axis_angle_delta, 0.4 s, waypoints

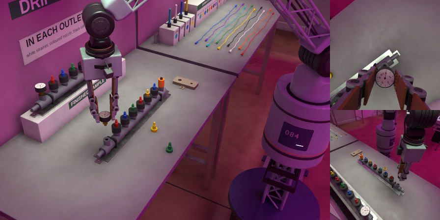R 651 -612 185, 0 0 -100, 71 -70 0, 41. Base. Camera 1437 -3 919, -73 -35 -59, -46 89 4

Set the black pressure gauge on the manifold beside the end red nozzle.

position: -0.2 -0.1 -1.2; rotation: 0.21 -0.53 -0.82 0.2; gripper: 3.5
base: 0.0 0.0 0.0
